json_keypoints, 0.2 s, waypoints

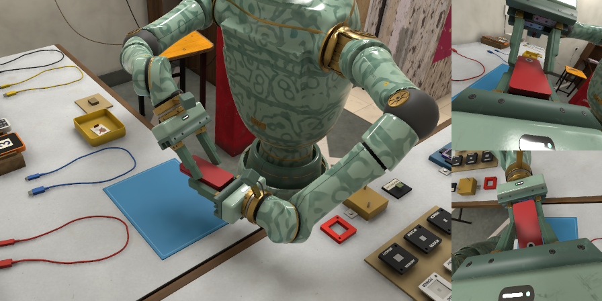R 552 194 132, -8 66 -75, 99 11 -2, 47. L 552 186 101, 11 -99 -2, -99 -11 3, 48. Base. Camera 1046 725 717, -58 -56 -60, -71 70 3
{"right": {"points": [562.0, 114.5, 222.1, 518.8, 189.9, 132.8, 585.4, 197.2, 131.8]}, "left": {"points": [539.0, 305.7, 103.8, 518.6, 182.8, 101.8, 585.8, 190.2, 100.0]}, "base": [0.0, 0.0, 0.000]}

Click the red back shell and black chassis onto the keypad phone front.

{"right": {"points": [562.2, 115.3, 201.4, 524.7, 189.6, 110.3, 581.4, 195.3, 109.5]}, "left": {"points": [539.5, 304.4, 111.5, 523.8, 182.0, 112.1, 580.9, 188.1, 111.0]}, "base": [-0.1, 0.0, 0.000]}
